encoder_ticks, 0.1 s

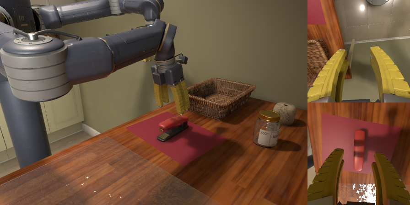R joints 75 55 -75 102 109 -97 41, 624 -326 104, 20 13 -97, 56 -83 0, 71. L joints 101 17 -98 89 -112 104 -104, 609 24 190, 0 0 -100, -61 79 0, 55. Camera 458 -991 397, 14 92 -38, 99 -15 -1
2905,2670,1196,3209,3291,939,2518,71,3192,2242,936,3060,771,3227,866,55

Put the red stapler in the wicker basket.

2875,2661,1199,3190,3260,966,2485,70,3192,2242,936,3061,771,3227,866,54
